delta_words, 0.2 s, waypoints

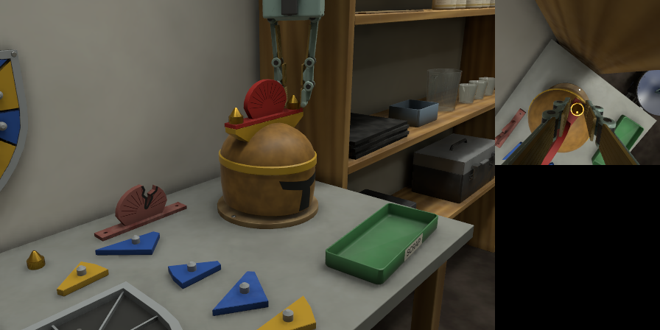R 97 183 1030, 0 100 0, 97 0 -26, 33. Camera 420, -1 32 95, 100 3 0

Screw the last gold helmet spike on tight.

R left 3 down 1 ccw 26
